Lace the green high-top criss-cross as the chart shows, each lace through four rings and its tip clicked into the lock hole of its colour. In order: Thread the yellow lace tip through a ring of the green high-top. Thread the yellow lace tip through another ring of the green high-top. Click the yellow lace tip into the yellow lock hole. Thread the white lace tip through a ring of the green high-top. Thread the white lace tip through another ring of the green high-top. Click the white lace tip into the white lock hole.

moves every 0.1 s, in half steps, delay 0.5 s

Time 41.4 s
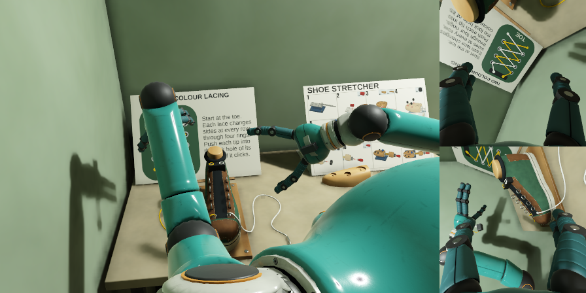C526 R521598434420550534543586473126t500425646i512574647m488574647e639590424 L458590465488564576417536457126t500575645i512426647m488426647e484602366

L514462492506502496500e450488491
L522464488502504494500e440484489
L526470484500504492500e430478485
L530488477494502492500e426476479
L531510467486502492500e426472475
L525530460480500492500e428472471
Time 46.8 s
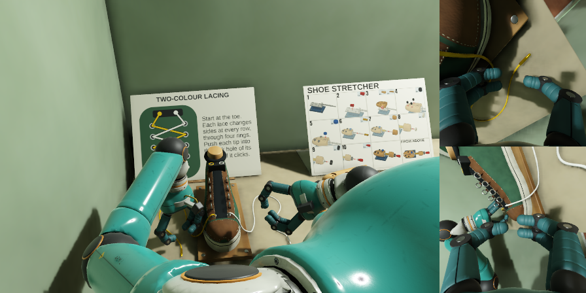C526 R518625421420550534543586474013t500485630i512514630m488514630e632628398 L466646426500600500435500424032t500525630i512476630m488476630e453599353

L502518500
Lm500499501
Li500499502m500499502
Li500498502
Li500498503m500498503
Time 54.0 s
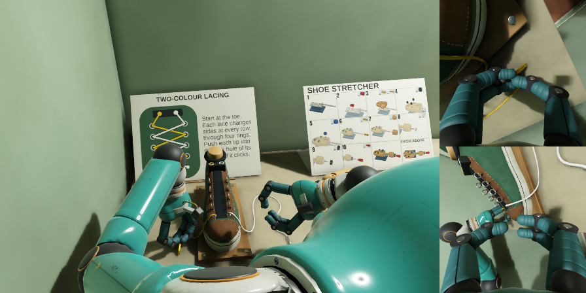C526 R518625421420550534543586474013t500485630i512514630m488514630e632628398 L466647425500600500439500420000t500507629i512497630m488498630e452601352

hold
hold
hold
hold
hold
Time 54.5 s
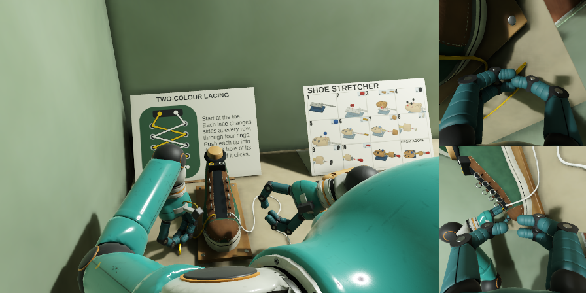C526 R518625421420550534543586474013t500485630i512514630m488514630e632628398 L466647425500600500439500420000t500507629i512497630m488498630e452601352

hold
L500492502500492500500
L500484508502484498500
L498470516504472498500
L496458520506462496500
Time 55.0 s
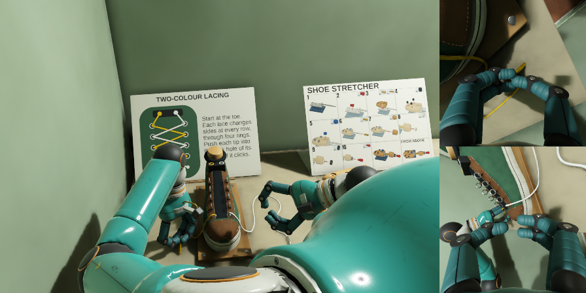C526 R518625421420550534543586474013t500485630i512514630m488514630e632628398 L466647425500600500439500420000t500507629i512497630m488498630e452601352

L500454520508456496500
L504456516508452498500
L508456510510452498500e490486502
L514458502510454500500e478476496
L518460498508454500500e478474496
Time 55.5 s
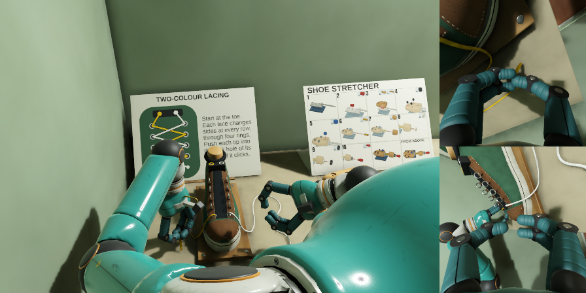C526 R518625421420550534543586474013t500485630i512514630m488514630e632628398 L465642427501600502453503412000t500507629i512497630m488498630e453599353

L522460498508452500500e480472500
L524464496508452500500e482470500
L526468496510452500500e486468502
L528474498510452500500e490468506
L532484499508452502500e498472510
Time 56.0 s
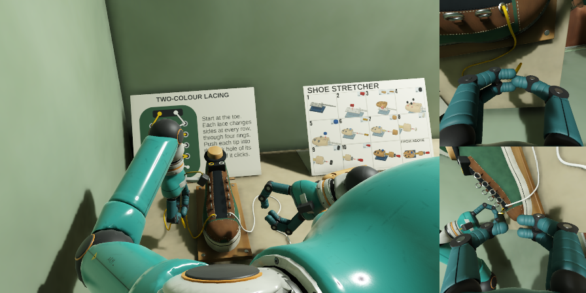C526 R518625421420550534543586474013t500485630i512514630m488514630e632628398 L468629430500599511496511401000t500507629i512497630m488498630e450594354

L536494499508452502500e508480516
L542504501508454504500e516484520
L548518503506454504500e530498526
L552522505506458504500e536500529
L538524511504476502500e526492522
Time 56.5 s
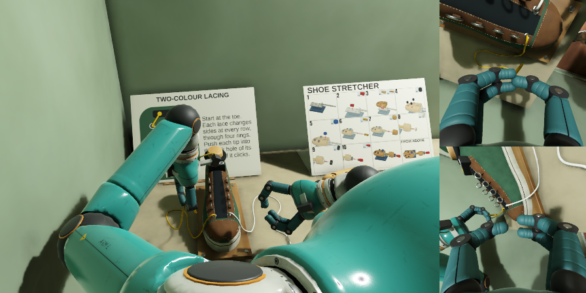C526 R518625421420550533543586474013t500485630i512514630m488514630e632628398 L475621429493598519540520411000t500507629i512497630m488498630e447586355

L520524514e516494514
L508518510500498500500
L504510508
hold
hold
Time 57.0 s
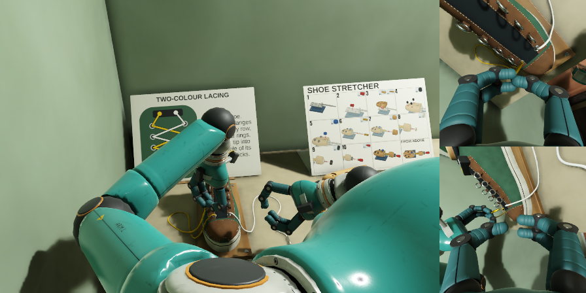C526 R518625421420550534543586474013t500485630i512514630m488514630e632628398 L487624430481596519571527435000t500507629i512497630m488498630e453583361

hold
L500502500t500497499i500503499m500502499
Lt500497498
Lt500496498
Li500504498m500503498
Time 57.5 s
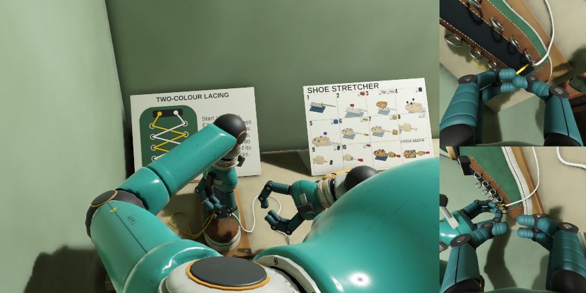C526 R518625421420550534543586474013t500485630i512514630m488514630e632628398 L489627432481596519573527437000t500507629i512497630m488499630e455583362

hold
hold
L500502500502498496500
L500500500504494492500
L500500500506486484500
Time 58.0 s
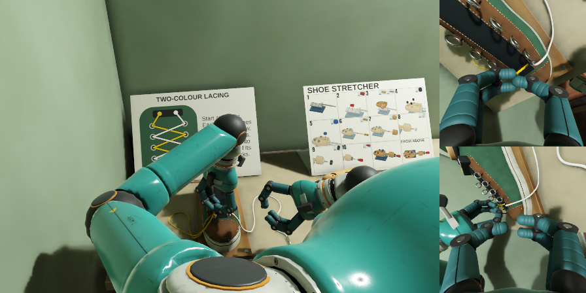C526 R518625421420550534543586474013t500485630i512514630m488514630e632628398 L489627432481596519573527437000t500507629i512497630m488498630e455584362

L500500500508480478500t500498499i500502499m500501499
L500500498510478474500
L500498496510476474500
L500500496510476474500
L502500498512478472500
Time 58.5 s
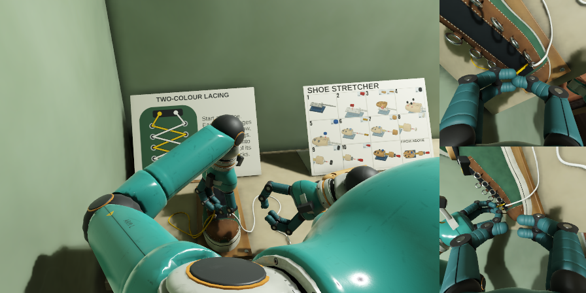C526 R518625421420550534543586474013t500485630i512514630m488514630e632628398 L489627433486597521578524442000t500507629i512497630m488498630e453585360

L502500498512478474500
L500500498510480476500
L500500498506484482500
L502500498504490488500i500503499
Lm500502499
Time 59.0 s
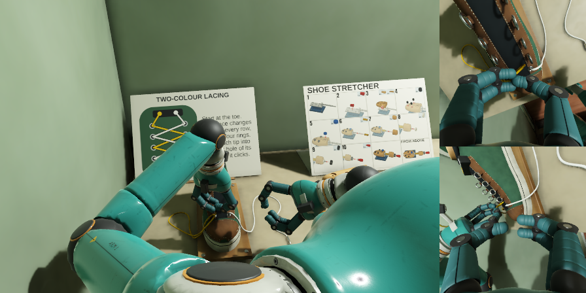C526 R518625421420550533543586474013t500485630i512514630m488514630e632628398 L490627432505595531592507462000t500507629i512497630m488498630e448593353

hold
L500500500t500497498
hold
hold
hold
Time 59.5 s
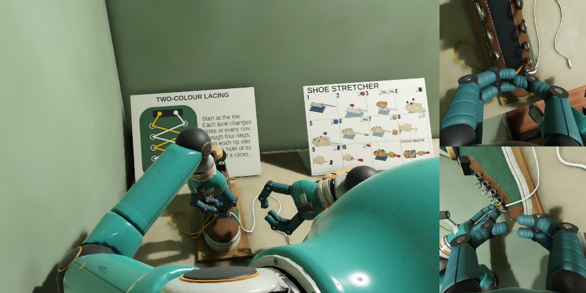C526 R518625421420550534543586474013t500485630i512514630m488514630e632628398 L490627432515592537596495474000t500507629i512497630m488498630e447598348

Li500503498
L500498500
Lt500496498m500502498
hold
hold
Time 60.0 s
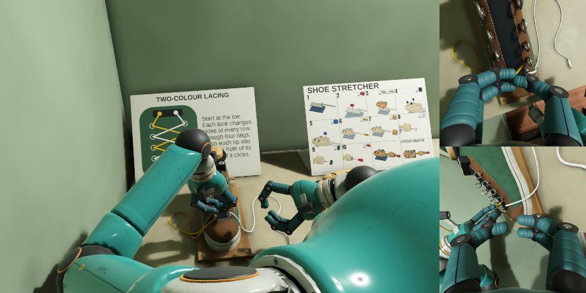C526 R518625421420550534543586474013t500485630i512514630m488514630e632628398 L490627432515592537596495474000t500507629i512497631m488499630e446598348

Li500504498m500503498
hold
Lt500496497
L500494498500506500500
L500486494498512500500
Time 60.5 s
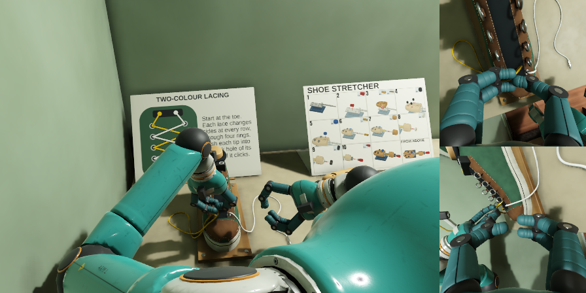C526 R518625421420550534543586474013t500485630i512514630m488514630e632628398 L490627432515592537596495474000t500507629i512497631m488498630e446598348

L498476490496522502500
L496468486494534504500
L490468492492544504500
L480472500492552506500t500495497i500505498
L472478508494556508500
L466484513494556508500
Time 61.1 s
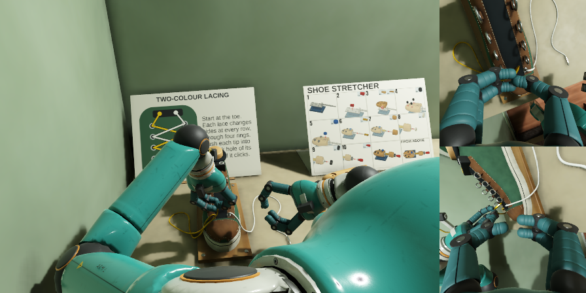C526 R518625421420550534543586474013t500485630i512514630m488514630e632628398 L490624430517592534593496465000t500507629i512497631m488498630e445596349

L462492515492556508500m500504498
L462494517494556510500
L464498517496556510500
L464504515498556510500
L466510513500556510500i500505497
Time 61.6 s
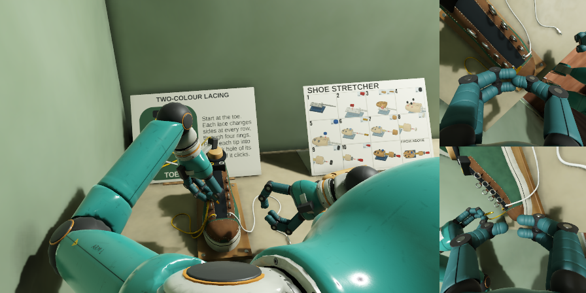C526 R518625421420550534543586474013t500485630i512514630m488514630e632628398 L484617430524595518566497425000t500507629i512497631m488498630e445586353

L468518513500558510500
L468526513502558512500
L468534511502556512500
L466542509504556510500
L466546509504558510500
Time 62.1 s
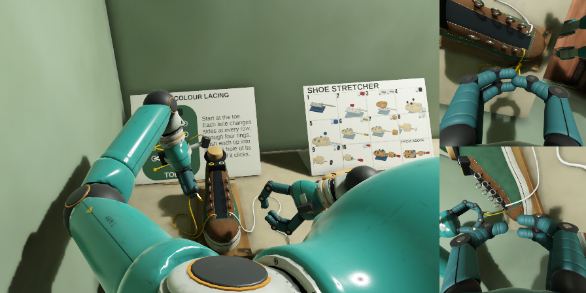C526 R518625421420550534543586474013t500485630i512514630m488514630e632628398 L474617434520598502519498402000t500507630i512497631m488499631e450577361

L466552503506556510500
L468554493506556510500
L476552478506550508500e470524474
L485548464506542506500e457526459
L493546456506538504500e453530453
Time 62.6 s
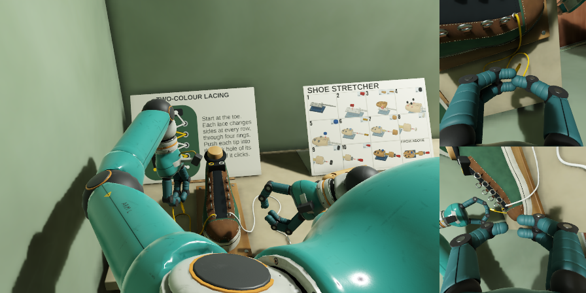C526 R518625421420550534543586474013t500485630i512514630m488514630e632628398 L465628437509599496465499406000t500507630i512497631m488499631e456576365

L497544458504530502500
L498536476502516500500
L500528496500506500500
L502524508
L502522510
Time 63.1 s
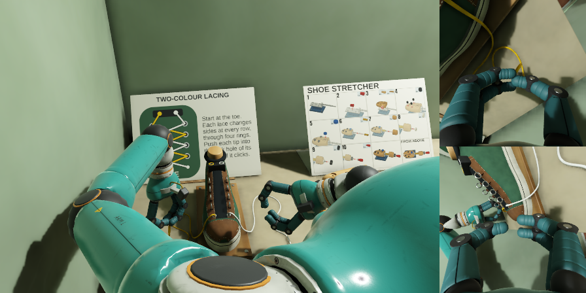C526 R518625421420550533543586474013t500485630i512514630m488514630e632628398 L459642431500600500427500431000t500507630i512497631m488499631e448583356

L502516508
L502510504
hold
hold
L500504500
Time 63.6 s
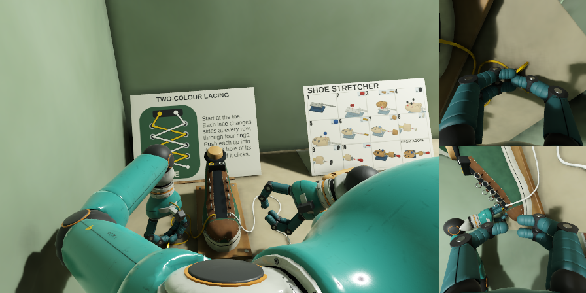C526 R518625421420550534543586474013t500485630i512514630m488514630e632628398 L459650429500600500422500437000t500507630i512497631m488499631e447587355

hold
hold
hold
hold
Lt500499498i500500499m500499499
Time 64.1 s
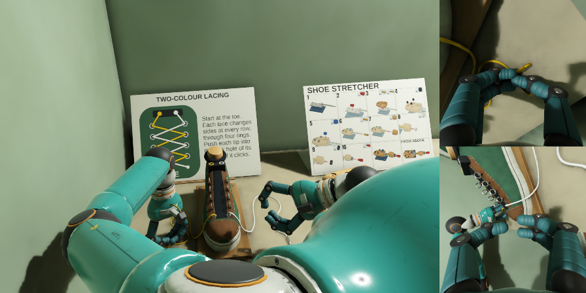C526 R518625421420550534543586474013t500485630i512514630m488514630e632628398 L459650429500600500422500437000t500507630i512497631m488499631e448587355

Lt500509500i500490500m500488500
Lt500516501i500481501m500484500
Lt500518502i500479501m500480501
Lt500517502i500481501m500485500
Lt500514502i500485500m500491500
Li500490500
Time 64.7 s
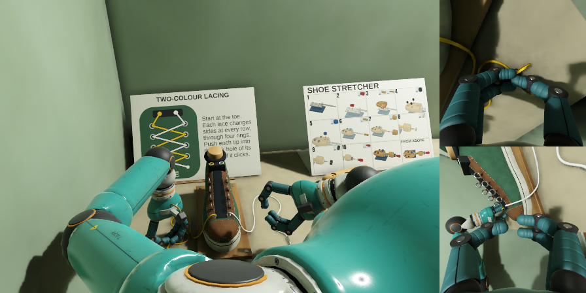C526 R518625421420550534543586474013t500485630i512514630m488514630e632628398 L459651429500600500422500437000t500507629i512497630m488499630e448587355

Lt500507501i500499500
Lt500504501i500504501
Lt500500501i500499501
Lt500493500i500499500m500502500
Lt500490499i500500499m500503499
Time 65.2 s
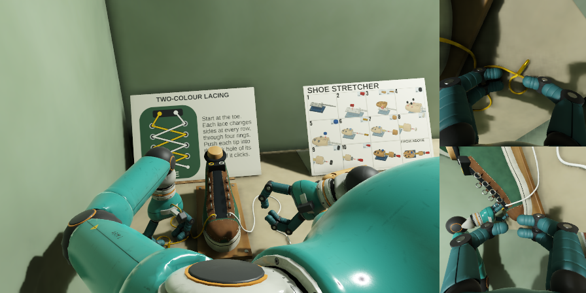C526 R518625421420550534543586474013t500485630i512514630m488514630e632628398 L459651430500600500422500437035t500527629i512473630m488477630e448587355

L500496500t500490498i500502499m500504499
L500490500
L502478506500506500500m500502499
L504470512500514500500t500505502i500503501m500497501
L508472516500522500500m500496501
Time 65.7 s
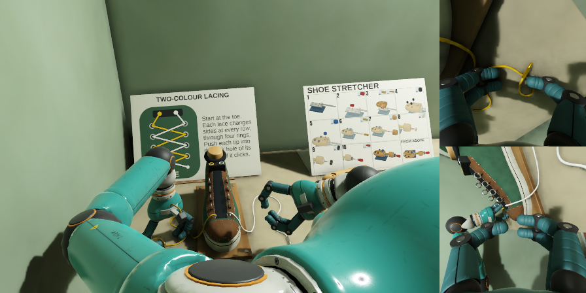C526 R518625421420550534543586474013t500485630i512514630m488514630e632628398 L459651429500600500422500437035t500527629i512472630m488477630e448587355

L508482516500528500500
L508488514500526500500
L504492512500518500500
L502496506
L502500502500502500500
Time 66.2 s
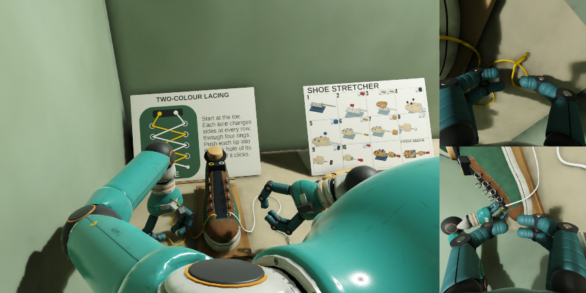C526 R518625421420550534543586474013t500485630i512514630m488514630e632628398 L459645431500600500418500443027t500521628i512475630m488479630e449584357

L500500500
hold
hold
hold
L500502494500496500500
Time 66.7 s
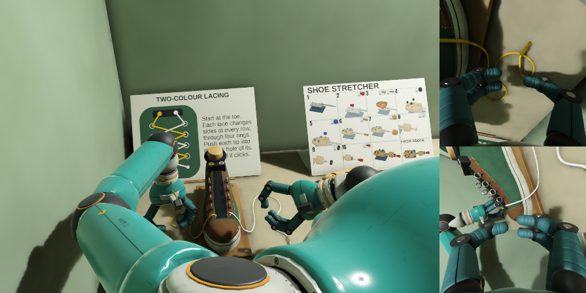C526 R518625421420550534543586474013t500485630i512514630m488514630e632628398 L461643434500600500410500457031t500525629i512476631m488476630e451583359

L500506488500488500500
L498510478500478500500
L496512472500472500500
L496518472500476500500
L498522478500482500500
L500522490
L500520498
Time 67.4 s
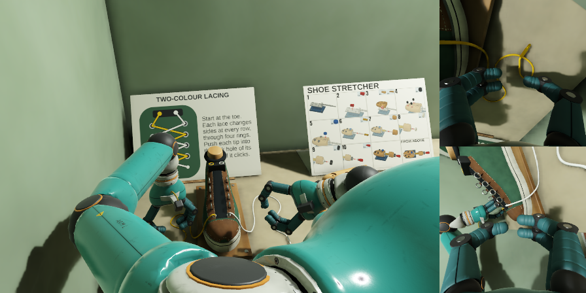C526 R518625421420550534543586474013t500485630i512514630m488514630e632628398 L461644432500600500412500452031t500525629i512476631m488476630e449584357

L500516500
L500510500
hold
hold
hold
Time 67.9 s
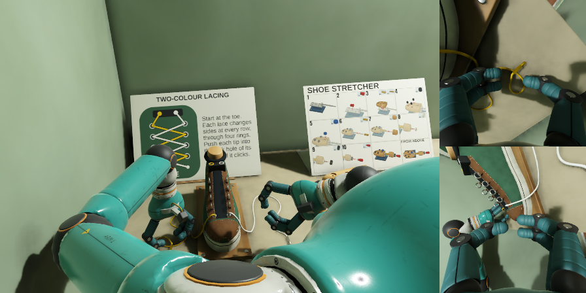C526 R518625421420550534543586474013t500485630i512514630m488514630e632628398 L460649427500600501422500438031t500525629i512476631m488476630e446588353

hold
hold
Li500499501
hold
L498504500
L498506500
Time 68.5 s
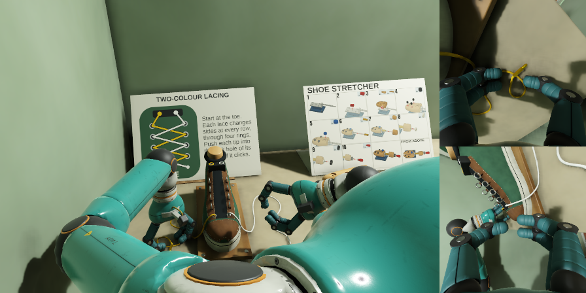C526 R518625421420550534543586474013t500485630i512514630m488514630e632628398 L460650427500600501421500438031t500525629i512477630m488476630e446589353

hold
hold
Li500499502
hold
hold
L500500500
L500498500
Li500499502
hold
L500500500
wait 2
Lt500495500i500505500m500505500
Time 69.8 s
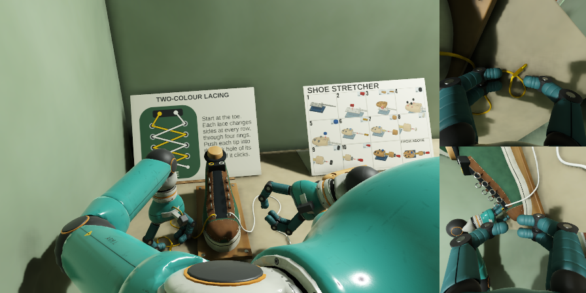C526 R518625421420550534543586474013t500485630i512514630m488514630e632628398 L460650427500600500421500438031t500525630i512476631m488476630e446589353

hold
Li500506500
Lt500497500i500505500m500505500
Li500505500m500505500
Lt500497500i500505500m500505500
Lt500497500i500505500m500505500
Lt500496500i500505500m500505500
Lt500496500i500505500m500505500
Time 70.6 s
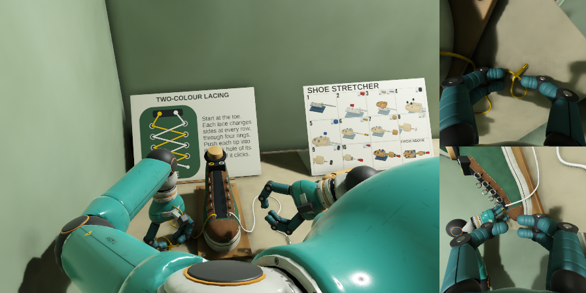C526 R518625421420550534543586474013t500485630i512514630m488514630e632628398 L460650427500600500421500438022t500520630i512482631m488481630e446589353

Lt500496500i500505500m500505500
Lt500496500i500505500m500505500
Lt500496500i500505500m500505500
Lt500495500i500505500m500505500
Lt500495500i500505500m500505500
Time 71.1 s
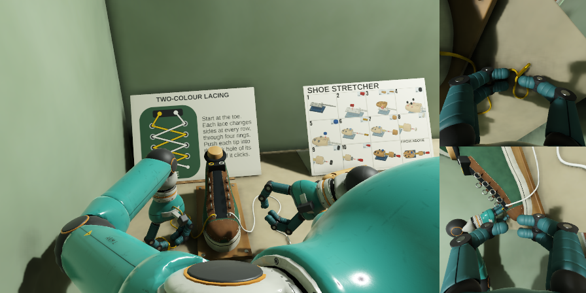C526 R518625421420550534543586474013t500485630i512514630m488514630e632628398 L460650427500600500421500438011t500516630i512489631m488488630e446589353

Lt500495500i500505500m500505500
Lt500495500m500504500
Lt500495499
Lt500498498i500503498
Lt500496497i500505497m500503498
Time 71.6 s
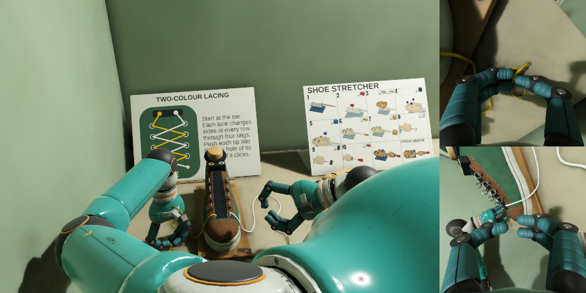C526 R518625421420550534543586474013t500485630i512514630m488514630e632628398 L460650427500600500421500438000t500510630i512495631m488495631e446589353

Lt500494495i500507496m500505497
Lt500494496i500506497m500504497
hold
Lt500495497i500505497m500503498
hold
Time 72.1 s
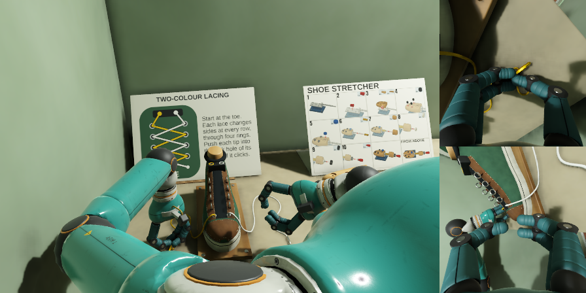C526 R518625421420550534543586474013t500485630i512514630m488514630e632628398 L460650427500600500421500438000t500508631i512497632m488499631e446588353

Li500506497
L498498500t500494496m500504498
L498492500
L500482500
L500472500t500495497i500505497m500503498
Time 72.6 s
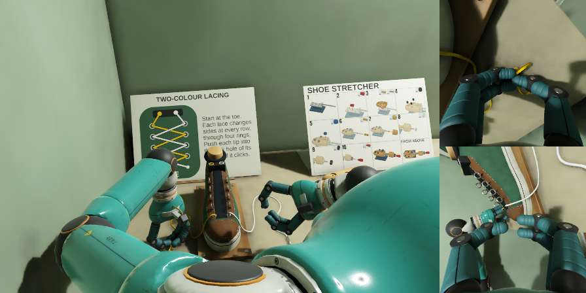C526 R518625421420550534543586474013t500485630i512514630m488514630e632628398 L460650427500600500421500438000t500507630i512497632m488499631e446588353

L500470502
L500478502
L500488500
hold
Li500506497
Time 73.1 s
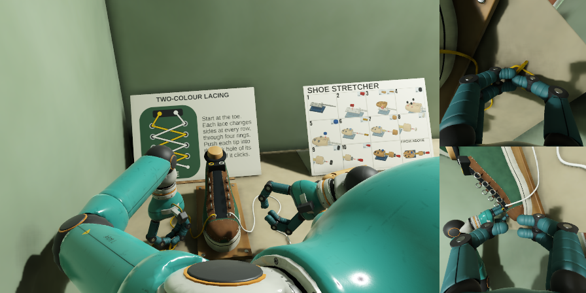C526 R518625421420550534543586474013t500485630i512514630m488514630e632628398 L460647427500600500421500438000t500508630i512497632m488499631e445587353

hold
Lt500494496
hold
hold
hold
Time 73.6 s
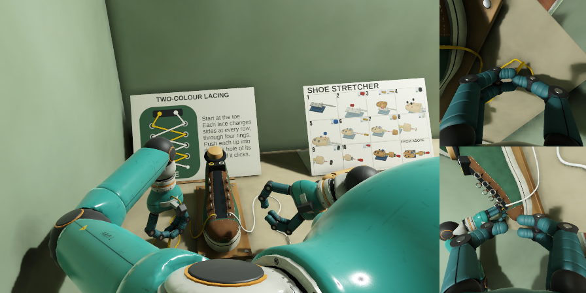C526 R518625421420550534543586474013t500485630i512514630m488514630e632628398 L460643427500600500421500438000t500507630i512497632m488499631e445585353

Lm500504497
Li500506496
hold
hold
hold
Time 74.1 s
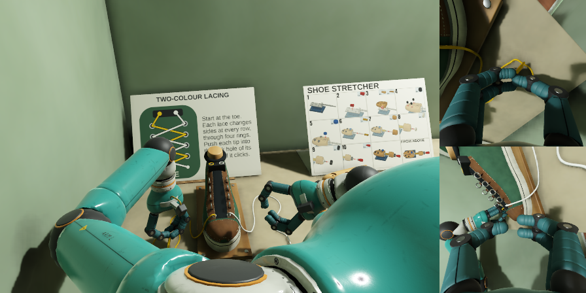C526 R518625421420550534543586474013t500485630i512514630m488514630e632628398 L460643427500600500421500438000t500507630i512497632m488499631e445585353

hold
hold
hold
hold
hold
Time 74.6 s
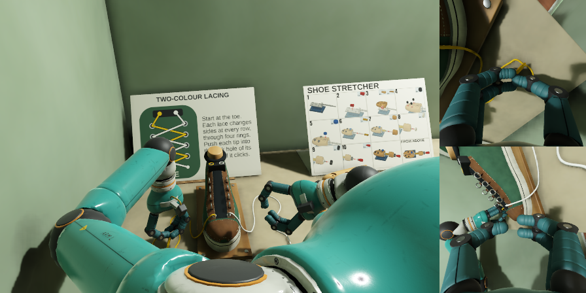C526 R518625421420550534543586474013t500485630i512514630m488514630e632628398 L460643427500600500421500438000t500507630i512497632m488499631e445585353

hold
hold
hold
hold
hold
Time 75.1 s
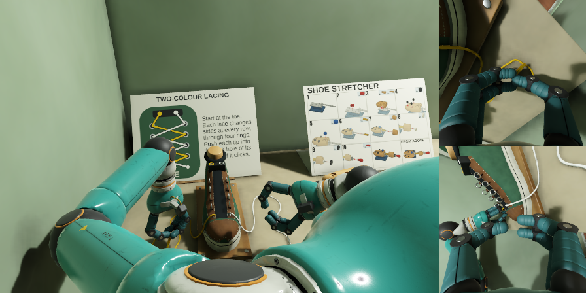C526 R518625421420550534543586474013t500485630i512514630m488514630e632628398 L460643427500600500421500438000t500507630i512497632m488499631e445585353

hold
hold
hold
hold
hold
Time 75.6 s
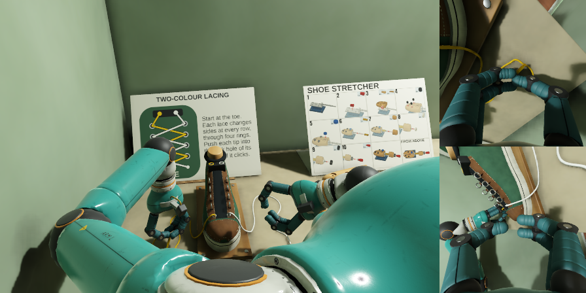C526 R518625421420550534543586474013t500485630i512514630m488514630e632628398 L460643427500600500421500438000t500507630i512497632m488500631e445585353

hold
hold
hold
hold
hold
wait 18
